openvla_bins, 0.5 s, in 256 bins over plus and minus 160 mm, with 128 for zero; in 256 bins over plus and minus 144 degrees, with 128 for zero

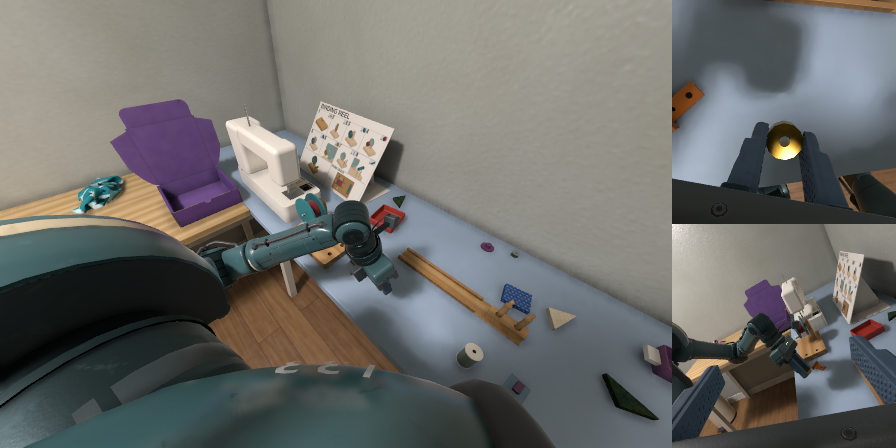R 395 91 171, -69 -44 58, 71 -25 66, 110. L 105 137 517, 38 67 64, 45 48 -75, 28. Base. Head 32 43. Camera 536, 0 -73 -68

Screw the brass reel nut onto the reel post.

128 128 128 128 128 128 255 82 88 136 114 110 92 4 128 128 128 128 128
